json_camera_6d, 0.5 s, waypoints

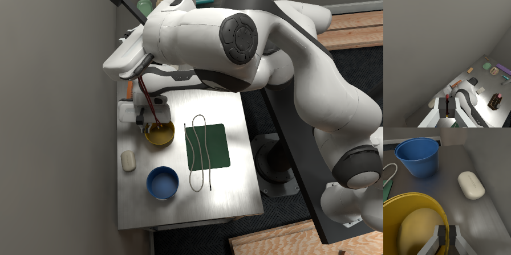R -183 10 1103, -1 96 29, -100 -2 3, 4. L -130 -184 571, -71 -22 67, 55 -77 33, 3. Camera 1087, -1 -38 -93
{"right": {"position": [-0.183, 0.010, 1.103], "rotation": [-0.036, 0.287, -0.957, -0.999, -0.022, 0.031], "gripper": 0.004}, "left": {"position": [-0.130, -0.184, 0.571], "rotation": [-0.444, -0.598, -0.667, 0.548, -0.771, 0.326], "gripper": 0.003}}

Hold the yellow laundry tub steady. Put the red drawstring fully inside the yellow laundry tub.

{"right": {"position": [-0.183, 0.011, 1.104], "rotation": [-0.031, 0.287, -0.957, -0.999, -0.026, 0.024], "gripper": 0.000}, "left": {"position": [-0.130, -0.184, 0.571], "rotation": [-0.444, -0.598, -0.667, 0.548, -0.771, 0.326], "gripper": 0.000}}
